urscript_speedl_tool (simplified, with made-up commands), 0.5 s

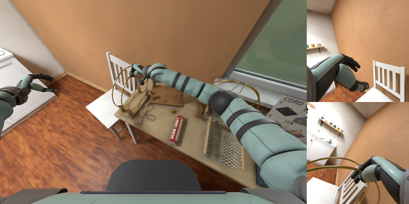R -123 402 501, -53 82 22, -49 -51 71, 0, tips 12 51 98, 18 35 103, 4 32 100. L -440 326 348, 35 70 62, 56 37 -74, 44, tips 12 -11 105, 18 -68 105, 3 -67 106. Base. Head 0 50. Camera 1456, 0 80 61, 100 0 0

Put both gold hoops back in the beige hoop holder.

right: speedl(in_tool([-0.003, -0.008, 0.007, 0.00, 0.00, 0.00]), a=5)
right: rq_move(255)
right: set_thumb([0.000, -0.012, 0.006])
right: set_index([0.001, 0.007, 0.003])
right: set_middle([-0.001, 0.008, 0.003])
left: speedl(in_tool([0.000, 0.000, 0.000, 0.00, 0.00, 0.00]), a=5)
left: rq_move(115)
left: set_thumb([0.000, 0.000, 0.000])
left: set_index([0.000, 0.000, 0.000])
left: set_middle([0.000, 0.000, 0.000])
set_base([0.000, 0.000, 0.000])
set_head([0.00, 0.00])
